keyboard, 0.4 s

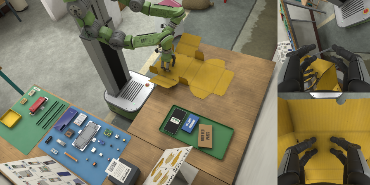R 11 1111 990, 1 100 -1, 53 0 85, 35, tips 19 -26 146, 18 25 145, -18 25 146, -18 -26 146. L -31 1100 1194, -60 66 -45, 54 75 39, 41, tips 18 28 146, 18 -29 147, -18 -28 147, -18 28 146. Base. Camera 1128, -14 80 58, 98 17 0

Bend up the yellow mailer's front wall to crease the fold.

R> f4 z3 L> d10 f4 s24 e1 x1
